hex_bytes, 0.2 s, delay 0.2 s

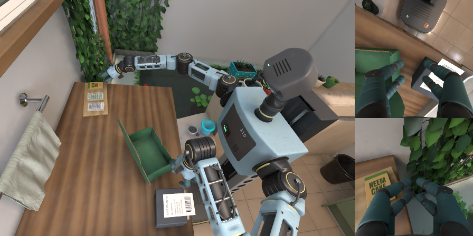R -333 710 854, -75 64 14, 19 0 98, 9, tips 18 -13 131, 19 12 131, -19 12 131, -19 -12 131. L 127 616 237, -4 100 5, 57 7 -82, 37, tips 19 27 131, 19 -27 131, -19 -27 131, -19 26 131. Base. Camera 743, 14 76 63, 98 -18 0

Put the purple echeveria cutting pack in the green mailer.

7BA75E7B7800800800EC5800800800800800800800800800800800800800800800800800800AA6800800800800800800800800800800800800800800800
